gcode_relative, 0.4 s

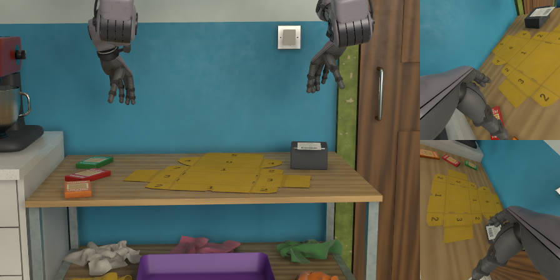R 550 -315 1110, -13 -11 -99, 78 61 -17, 96, tips 15 -12 123, 26 105 124, 5 106 125, -16 106 122, -40 102 103. L 596 297 1073, -14 7 -99, -90 40 15, 96, tips 15 12 123, 26 -105 124, 5 -106 125, -16 -106 122, -40 -102 103. Base. Camera -1346 89 1309, 98 -3 -18, -3 -100 -1

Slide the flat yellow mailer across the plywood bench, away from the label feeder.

T2 G91 G1 X42.2 Y-42.6 Z31.8 A-0.1 B1.3 C-10.8 S96.0
